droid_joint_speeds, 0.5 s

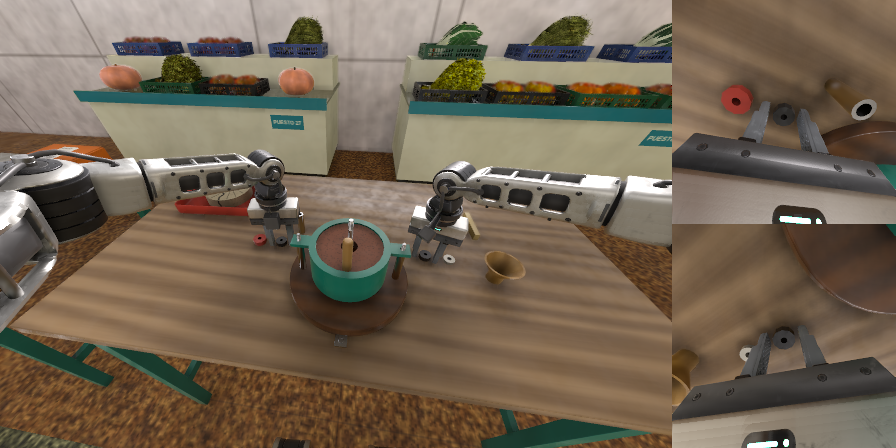R joints 87 37 -102 83 -91 76 -112, 507 -195 15, 0 0 -100, 37 93 0, 39. L joints 86 30 -100 73 -90 77 48, 534 175 15, 0 0 -100, 9 -100 0, 39. Torso joints 379. Base. Head 3 41. Camera 124 5 440, 75 5 -66, 6 -100 0

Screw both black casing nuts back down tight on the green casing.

[0.04, 0.02, 0.02, 0.03, 0.02, 0.05, -0.15, 1.00, 0.03, 0.02, 0.01, 0.04, 0.01, 0.03, 0.17, 1.00, 0.000, 0.000, 0.000, 0.000, 0.00, 0.00]
